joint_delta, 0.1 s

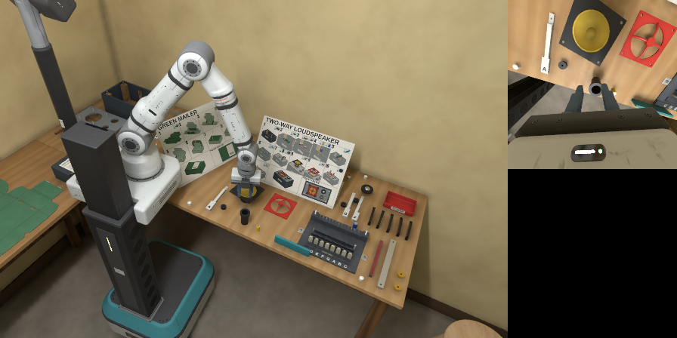R joints 76 32 127 2 23 -96, 158 -396 937, 1 2 -100, 31 -95 -2, 34. Torso joints 599. Base. Camera -787 -756 2012, 69 24 -68, 37 -93 5

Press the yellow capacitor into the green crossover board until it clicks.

R544562433492498503500
